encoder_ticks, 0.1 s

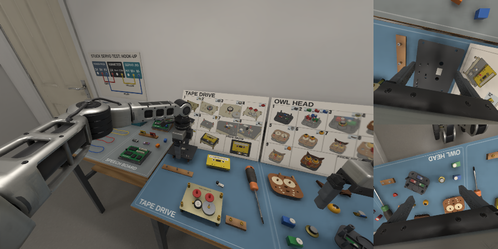R joints 106 66 -98 116 98 -93 50, 384 -281 132, 0 0 -100, 0 100 0, 110. L joints 91 28 -100 66 94 -82 -56, 561 191 43, 0 0 -100, 100 -5 0, 95. Torso joints 357. Base. Camera 126 28 436, 83 27 -49, 31 -95 0
3249,2805,931,3372,3166,993,2613,110,3081,2372,914,2797,3123,1117,1411,95,357,0,0,2048

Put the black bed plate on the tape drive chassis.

3249,2805,931,3372,3165,993,2613,110,3118,2385,933,2851,3133,1075,1456,85,356,0,0,2048
